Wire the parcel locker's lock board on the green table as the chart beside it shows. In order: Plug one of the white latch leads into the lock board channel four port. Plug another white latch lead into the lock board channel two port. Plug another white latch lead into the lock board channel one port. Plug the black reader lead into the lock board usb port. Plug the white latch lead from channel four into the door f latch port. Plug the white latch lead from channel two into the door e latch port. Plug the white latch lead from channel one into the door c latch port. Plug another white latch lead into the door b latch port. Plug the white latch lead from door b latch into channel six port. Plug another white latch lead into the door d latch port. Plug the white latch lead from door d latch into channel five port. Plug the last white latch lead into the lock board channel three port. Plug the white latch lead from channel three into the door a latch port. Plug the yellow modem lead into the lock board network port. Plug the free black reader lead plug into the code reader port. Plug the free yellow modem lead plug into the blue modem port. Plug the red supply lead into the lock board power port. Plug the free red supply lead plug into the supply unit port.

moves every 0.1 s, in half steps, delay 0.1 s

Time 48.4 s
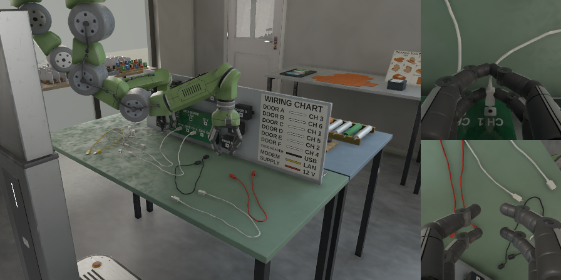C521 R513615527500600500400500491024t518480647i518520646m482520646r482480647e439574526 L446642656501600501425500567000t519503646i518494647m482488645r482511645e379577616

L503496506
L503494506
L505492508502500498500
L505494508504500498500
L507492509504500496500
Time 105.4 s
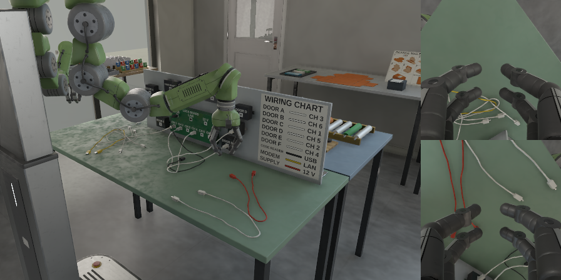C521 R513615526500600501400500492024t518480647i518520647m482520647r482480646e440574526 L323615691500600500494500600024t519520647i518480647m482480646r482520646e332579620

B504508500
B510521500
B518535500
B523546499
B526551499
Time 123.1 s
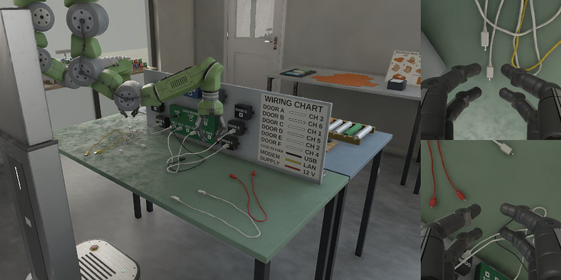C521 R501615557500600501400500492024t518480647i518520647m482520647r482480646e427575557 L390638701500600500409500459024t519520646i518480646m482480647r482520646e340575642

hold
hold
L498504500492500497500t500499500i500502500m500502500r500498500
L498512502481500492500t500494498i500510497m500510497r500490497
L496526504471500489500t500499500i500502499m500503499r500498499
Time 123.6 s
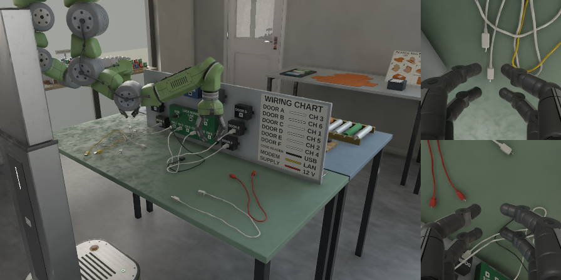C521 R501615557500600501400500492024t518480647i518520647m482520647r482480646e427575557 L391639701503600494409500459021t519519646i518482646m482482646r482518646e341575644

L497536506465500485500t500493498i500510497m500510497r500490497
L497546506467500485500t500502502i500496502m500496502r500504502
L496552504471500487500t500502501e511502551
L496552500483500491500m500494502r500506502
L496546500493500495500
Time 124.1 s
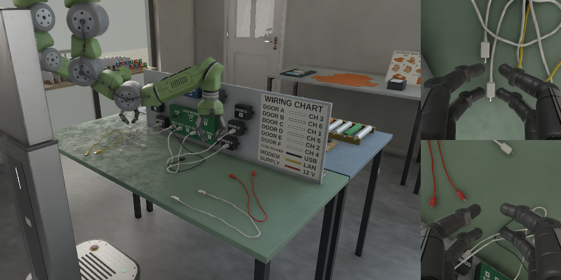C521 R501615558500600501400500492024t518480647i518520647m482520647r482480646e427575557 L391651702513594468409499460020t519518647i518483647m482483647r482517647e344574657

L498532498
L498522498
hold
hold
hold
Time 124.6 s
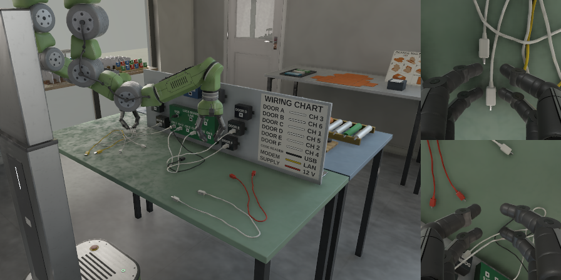C521 R501615557500600501400500492024t518480647i518520647m482520647r482480646e427575557 L391656702514594469409500460021t519519647i518482647m482482646r482518646e344575658

hold
Lt500495500i500505500m500504500r500496500
hold
Lt500495500i500506500m500504500
Lt500495500i500506500m500504500r500496500
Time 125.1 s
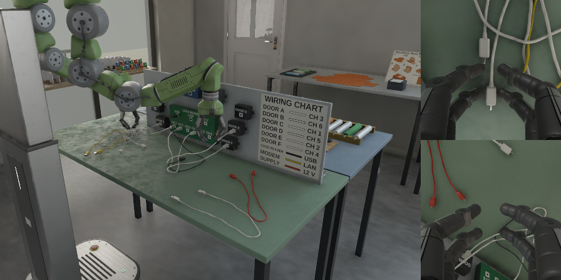C521 R501615557500600501400500492024t518480647i518520647m482520647r482480646e427575557 L391656702514594469409500460012t519514646i518486647m482485646r482516646e344575658

Lt500495500i500506499m500504500r500496500
Lt500495500i500506499m500504500
Lt500495500i500505500m500499500r500501500
Lt500495500i500504500m500499500r500501500
Lt500498499i500503499m500505499r500495499
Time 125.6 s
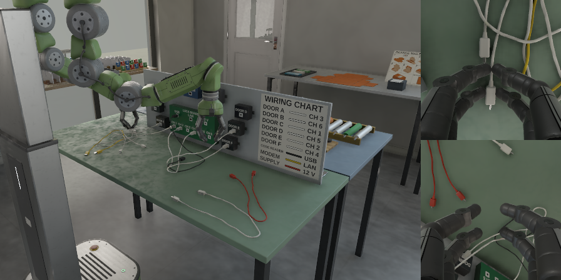C521 R501615557500600501400500492024t518480647i518520647m482520647r482480646e427575557 L391656702514594469409500460000t519507647i518493647m482486646r482514646e344575658

Lt500488493i500518490m500521491r500480492
L496500500t500484490i500524485m500527487r500474487
L494494503t500491495i500513492m500516493r500484493
L491492511t500499500i500503499m500505499r500495499
L490494519t500501500i500501500m500504499r500496499
L488502521i500501500
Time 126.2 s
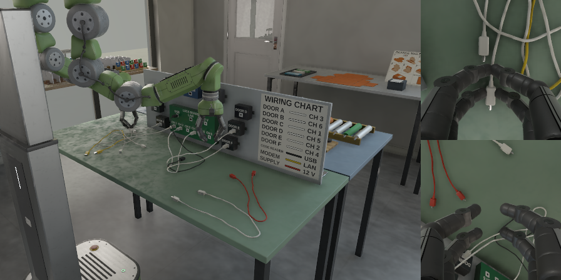C521 R501615557500600501400500492024t518480647i518520647m482520647r482480646e427575557 L390656703514594469409500460000t519506645i518494645m482488646r482513646e344575658

L489510515i500501499
L493510509i500502499
Lt500493497i500510495m500513495r500487495
Lt500481489i500527483m500530483r500470483
Lt500477486i500532478m500536478r500464478
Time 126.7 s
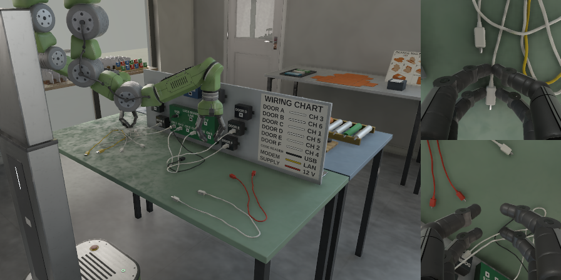C521 R501615557500600501400500492024t518480647i518520647m482520647r482480646e427575557 L389656707514594469409500460000t519507646i518494645m482488646r482514646e345574662

Lt500485491i500522486m500527485r500473486
Lt500492495i500513493m500518492r500481492
Lt500495496i500509494m500515493r500484493
Lt500504499i500497499m500505497r500494497
Lt500514501i500485502m500495500r500504500
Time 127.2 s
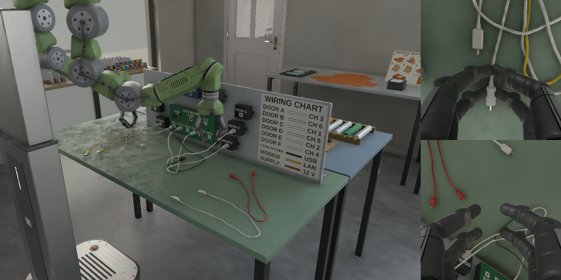C521 R501615557500600501400500492024t518480647i518520647m482520647r482480646e427575557 L389656707514594469409500460000t519507645i518496644m482488646r482513646e345574662

L498504496t500516502i500481503m500492501r500507501
Li500485503m500491502r500508502
Lt500505501m500491502r500508502
L497502494m500492502r500508502
L497498494t500499500i500500501m500493502r500508502
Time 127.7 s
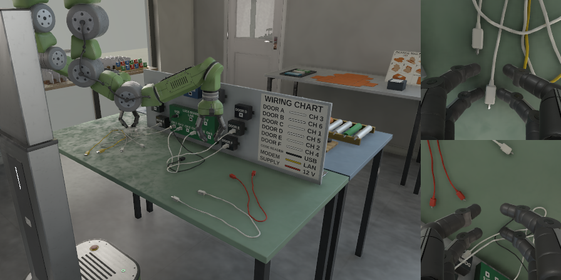C521 R501615557500600501400500492024t518480647i518520647m482520647r482480646e427575557 L389656707514594469409500460028t519523646i518478647m482482646r482517645e345574662

L497490494i500501500m500494502r500507502
L498482496500500502500
L500476496508502505500t500499500m500501500r500499500
L501474492521502510500m500503499r500496499
L501474490529500513500t500498501i500501500m500504499
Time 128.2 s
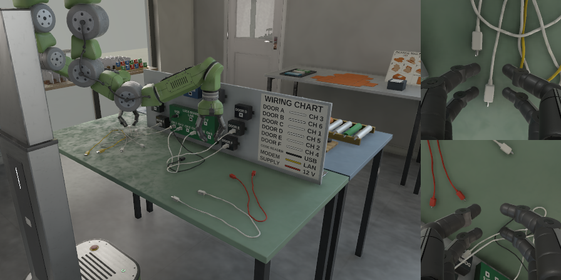C521 R501615558500600501400500492024t518480647i518520647m482520647r482480646e427575557 L388653707512595471408499460027t519522646i518479647m482476648r482524647e344574659

L503474490533500515500
L501480490531500513500
L501486494525500512500
L500494496515500507500
L500498500506500503500
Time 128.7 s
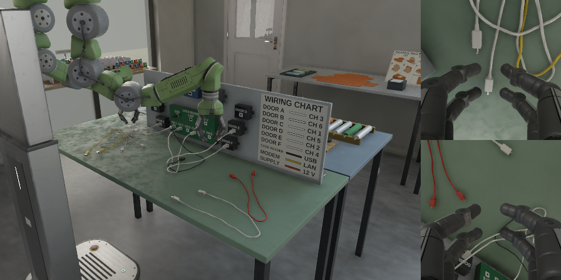C521 R501615557500600501400500492024t518480647i518520647m482520647r482480646e427575557 L389648705500600498408499460024t519520647i518480647m482480647r482521646e342577645

hold
hold
hold
L498504498500502498500
L498512498
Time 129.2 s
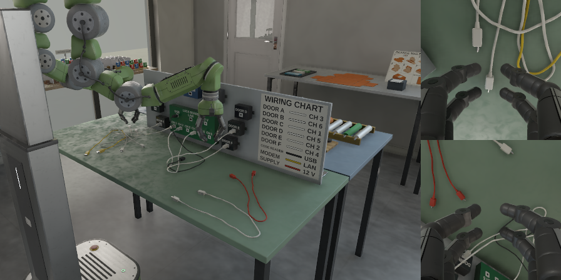C521 R501615557500600501400500492024t518480647i518520647m482520647r482480646e427575557 L389648705499600499408499460024t519520647i518480647m482480647r482521646e342578645

L498522500502504500500
L498530502
L498534500
L498534498500500498500
L498526498
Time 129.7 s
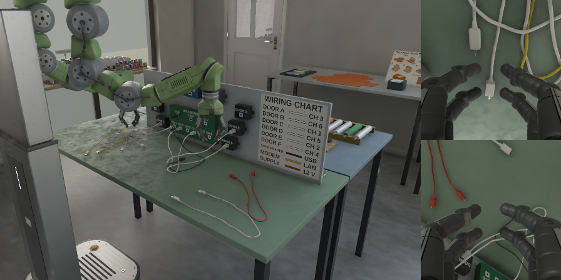C521 R501615557500600501400500492024t518480647i518520647m482520647r482480646e427575557 L389655705499600500408499462024t519520647i518480647m482480647r482521646e342579646

L496518498
hold
hold
hold
Lt500501500
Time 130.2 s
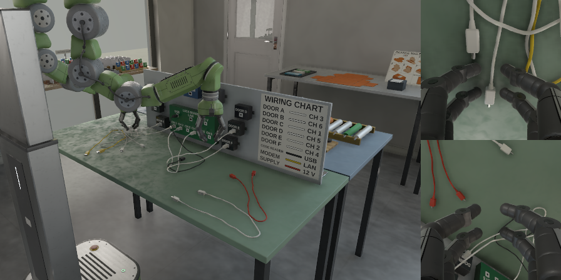C521 R501615557500600501400500492024t518480647i518520647m482520647r482480646e427575557 L389658705500600500408500462024t519519647i518480647m482480647r482521646e342580646

Lt500497500i500503500m500503500r500498500
Lt500494500i500505500m500505500r500495500
L498502498
Lt500494500i500505500m500505500r500495500
Lt500494500i500505500m500505500r500495500
Lt500494500i500505500m500505500r500495500
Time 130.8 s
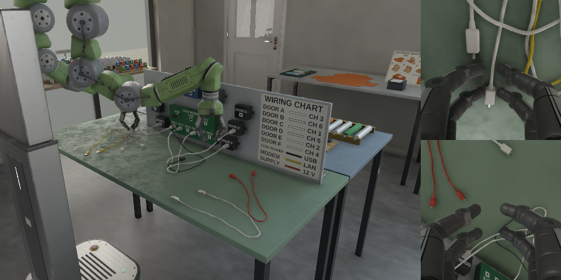C521 R501615557500600501400500492024t518480647i518520647m482520647r482480646e427575557 L389658705500600500408500462011t519512647i518486647m482486647r482515647e342580646

Lt500494500i500505500m500505500r500495500
Lt500494500i500505500m500500499r500501500
Lt500494500i500505500r500501500
Lt500494500i500505500m500500499
Lt500494499i500506499
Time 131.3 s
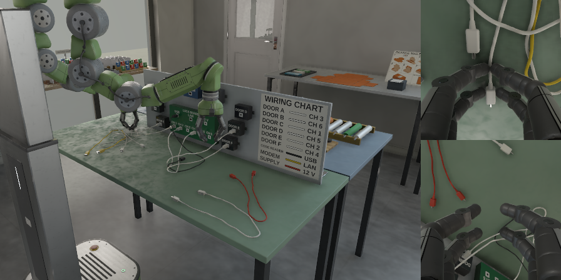C521 R501615557500600501400500492024t518480647i518520647m482520647r482480646e427575557 L389658705500600500408500462000t519506648i518490648m482486646r482515647e342580646

Li500507499m500499500
Lt500496498i500504498r500498499
Lt500484491i500522489m500518492r500480491
Lt500471481i500538474m500535479r500463478
Lt500464473i500548460m500545467r500455466
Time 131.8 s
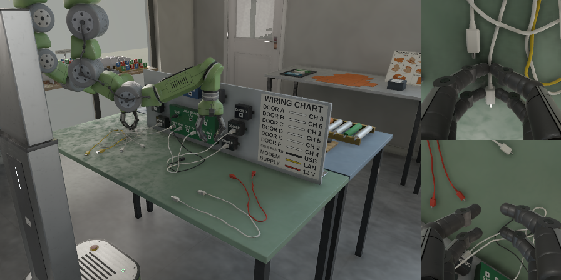C521 R501615557500600501400500492024t518480647i518520647m482520647r482480646e427575557 L389658705500600500408500462000t519504647i518491647m482487646r482512646e342580646

L496500498t500466475i500546462m500544468r500457468
L496490498
L496478498
L500454498502502500500m500543469
L501434494502504500500
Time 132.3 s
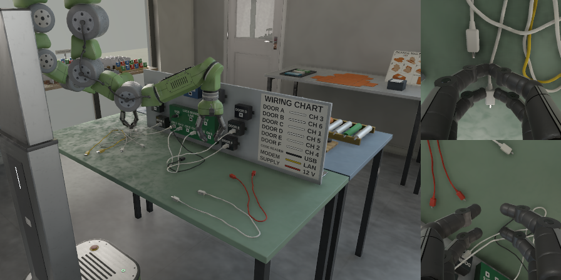C521 R501615557500600501400500492024t518480647i518520647m482520647r482480646e427575557 L389654705500600500407500462000t518502646i518493646m482488645r482511645e342579645

L508416481500518500500
L515410465498536500500
L523412446500556500500
L528424429500572500500e495492470
L533438419498580500500e497496470
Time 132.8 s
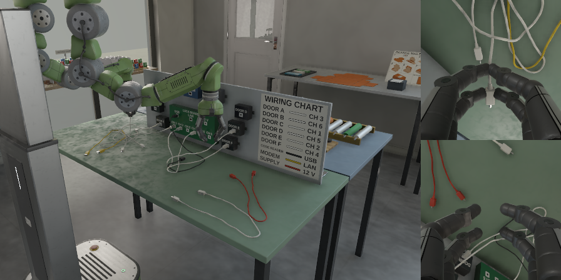C521 R501615557500600501400500492024t518480647i518520647m482520647r482480646e427575557 L394632695501600501400501498000t519502646i518493647m482488645r482511645e340575638

L539448416498582500500e502496474
L545456416500582500500e506494477
L549464417500576500500e513494483
L560474430500558500500
L568488452500538500500
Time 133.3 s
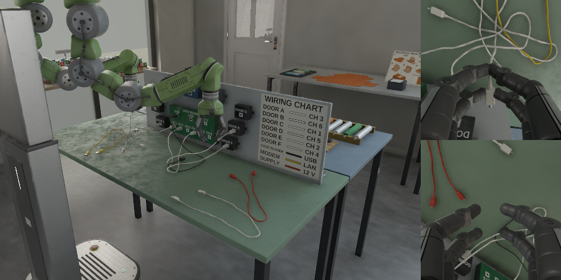C521 R501615557500600501400500492024t518480647i518520647m482520647r482480646e427575557 L404622676501600501417500556000t519502646i518493647m482488645r482511645e340575633

L561510491498518500500
L548522526498506498500
L531520537
L519508528
L505502514
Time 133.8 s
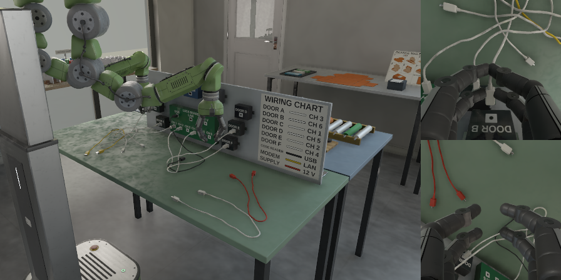C521 R501615557500600501400500492024t518480647i518520647m482520647r482480646e427575557 L418625677501600501425500566000t519502646i518493647m482488645r482511645e350573637

L498498504t500470478i500542466m500541472r500460471
Lt500469477i500543465m500542471r500459470
Lt500467476i500545463m500543469r500457469
L498500500502500500500r500457468
L500500504
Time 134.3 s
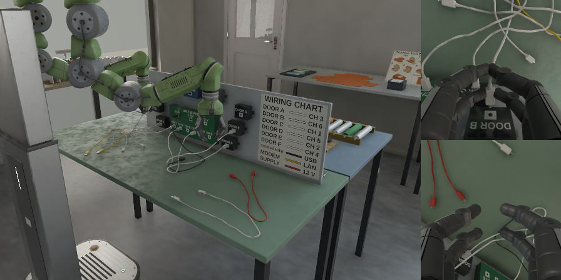C521 R501615557500600501400500492024t518480647i518520647m482520647r482480646e427575557 L418625678501600501425500566000t519502646i518493647m482488645r482511645e351573638

L501496508502502500500t500471479i500541468m500539474r500461473
L503494512502504500500t500477484i500534477m500532481r500468481
L505496510t500473480i500539470m500538475r500463475
L505498510t500468476i500544463m500543469r500457468
L505498508
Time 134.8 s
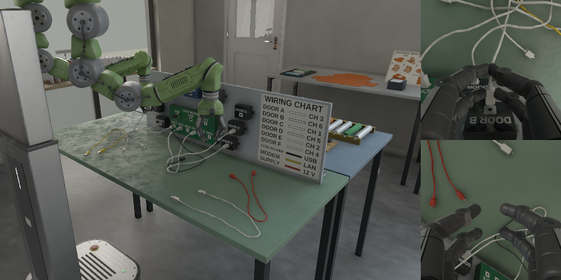C521 R501615557500600501400500492024t518480647i518520647m482520647r482480646e427575557 L420625680501600502426499567000t519502646i518493647m482488645r482511645e353573639

L503498508500500498500t499470477i500543464r500458469
L503496506t499475482i500537473m500536478r500464477
L505494508502500498500t500482487i500529481m500528485r500472484
L505494508t500477484i500535475m500534480r500466479
L507496509504500496500t500469476i500544463m500543468r500457468
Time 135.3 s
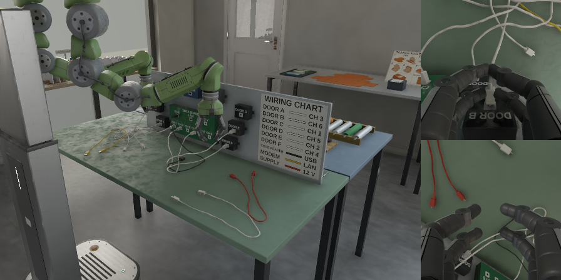C521 R500615557500600501400500492024t518480647i518520647m482520647r482480646e427575557 L421624681502600503426500567000t519502645i518493646m482487645r482511645e354572640

L507498511
L507498511504500496500
L509496511m500543469
L507496509504500496500t500469477
L509496513504498496500t500468477i500544463
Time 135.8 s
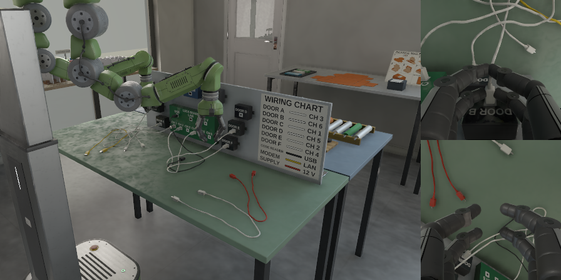C521 R500615557500600501400500492024t518480647i518520647m482520647r482480646e427575557 L422625683504600504426500567000t519502645i518493646m482488645r482511645e354573640

L509496515504498496500i500545463
hold
hold
L505496508
L500498502
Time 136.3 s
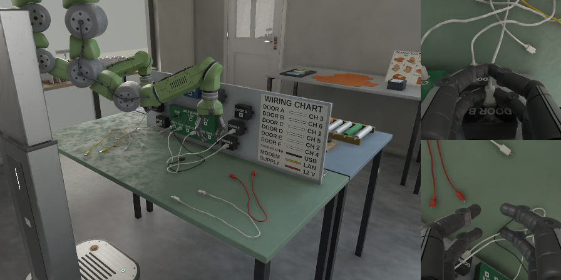C521 R500615557500600501400500492024t518480647i518520647m482520647r482480646e427575557 L422625683505600506426500567000t519501645i518493646m482488645r482511645e354573640

L498498500
L496498498
L496498498
hold
hold
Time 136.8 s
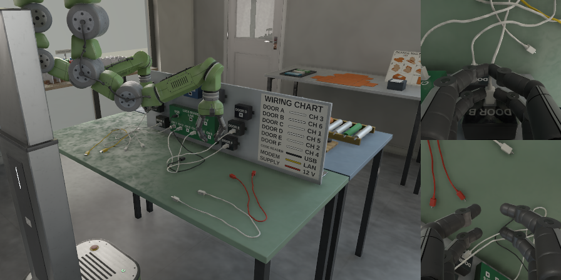C521 R501615557500600501400500492024t518480647i518520647m482520647r482480646e427575557 L422625682505600506426500567000t519501645i518493646m482488645r482511645e353574639

Lt500472480i500542468m500540473r500461472
L498498500t500489492i500523486m500524488r500478488
Lt500510500i500497498m500501499r500500499
L498496500t500518501i500487500m500493501r500509501
Lt500518501m500491501r500510501
L498494500t500511502m500492501r500509501
L494490497i500495501m500496501r500504501
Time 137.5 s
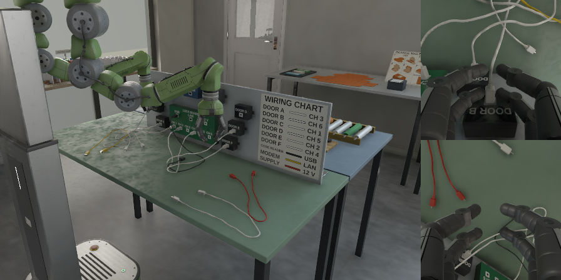C521 R501615557500600501400500492024t518480647i518520647m482520647r482480646e427575557 L422624682506600506426500567016t519517646i518485646m482483646r482517646e352574639

L489482491m500500501
L482470481498500502500t500499500m500501500r500499500
L473458472496500504500
L460450459494500505500
L446450453494502505500
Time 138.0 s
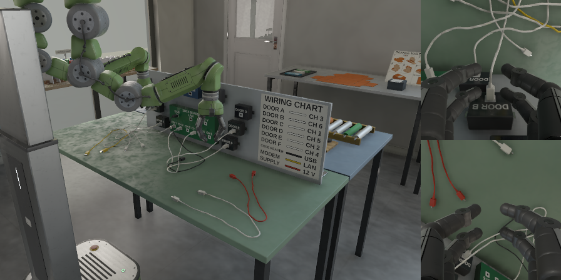C521 R501615557500600501400500492024t518480647i518520647m482520647r482480646e427575557 L418617678504600505426500567024t519520647i518480647m482480647r482521647e349571636

L422460477494504505500
L403476511494506505500
L398494545494510505500
L402506567496514504500
L407514579498518504500
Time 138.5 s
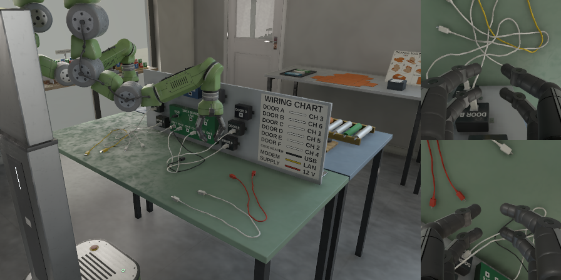C521 R501615557500600501400500492024t518480647i518520647m482520647r482480646e427575557 L399610677502600501429501570024t519520647i518480647m482480647r482521647e338570633

L409516580500520502500
L407514579500524502500
L402510575502526502500
L398504567502528502500
L393502558502528502500
